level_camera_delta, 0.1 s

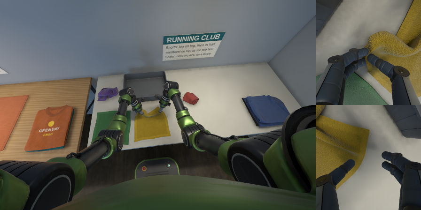R 46 862 455, -1 99 14, 52 -11 85, 54, tips 0 -36 145, 12 35 147, -12 35 147. L -156 902 434, -1 100 9, 75 7 -66, 0, tips 0 6 141, 12 -8 144, -12 -9 144. Base. Camera 1739, 0 88 48, 100 0 0

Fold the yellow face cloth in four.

R486504498501489498498t500500500i500500500m500500500 L496497495502494499500t500478487i500519490m500519490 B500500500
